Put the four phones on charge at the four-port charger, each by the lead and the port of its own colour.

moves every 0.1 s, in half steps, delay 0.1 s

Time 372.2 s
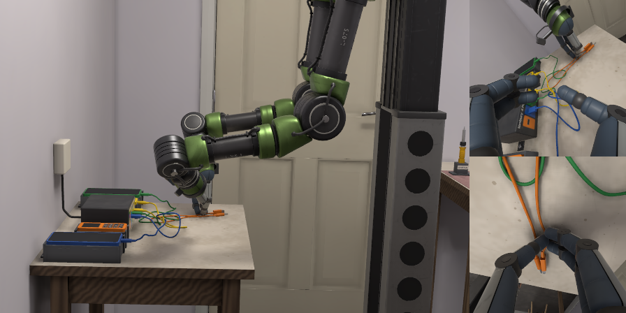C509 R479627755501600498459502591000t500493647i512504647m488505648e554548773 L468598701482528594576565496024t500521629i512480631m488480631e547547661

R502494503
R502484503
R501472502
R502460499
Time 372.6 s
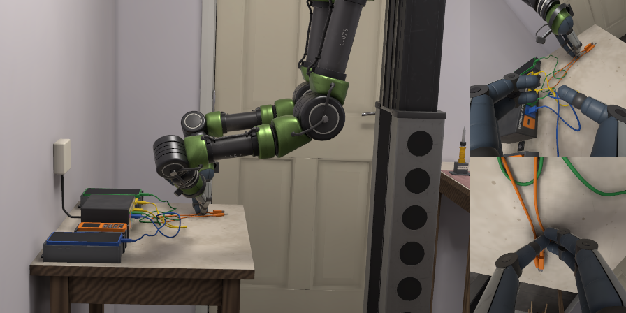C509 R479625755501600499460502591000t500494646i512504647m488505648e555548773 L468598702482528594576565496024t500521629i512480631m488480631e547547661

R502454499
R502466499
hold
R503494500
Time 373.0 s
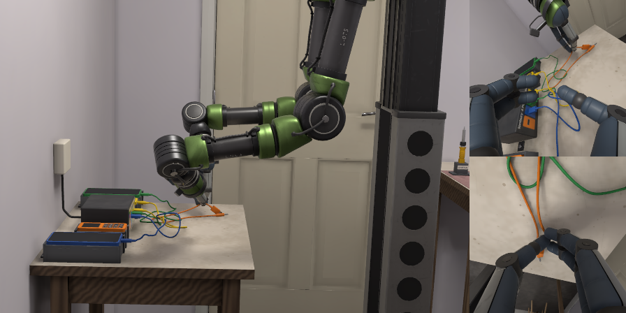C509 R479619755500600499460501591000t500494646i512504647m488505648e556548773 L468597701482528594576565496024t500521629i512480631m488480631e547547661

hold
hold
hold
R500492497 L508502507502496493500i500501500
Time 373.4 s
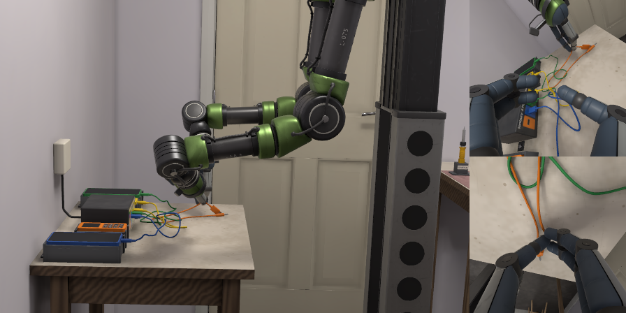C509 R479619755501600499460501591000t500494646i512504647m488505648e557548773 L468598701482528594576565496024t500521629i512480631m488480631e547547661

R499484496498502501500 L512504516503492483500
R499472491495502504500 L521508529506488468500
R499464488494504505500 L526512538508484457500
R499460486494504505500 L530516545511482450500
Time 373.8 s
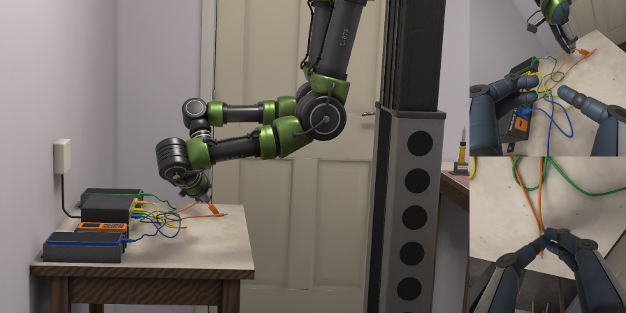C509 R478616754500600497460502592000t500494646i512504647m488505648e557548773 L470598705480528594583556501023t500521629i512481631m488480631e548547661

R497458482492506506500 L533516548509480449500
R496460478490506507500 L534516550511480447500
R496462474490506510500 L533514548511480447500
R497464472490506510500 L533514548511480447500
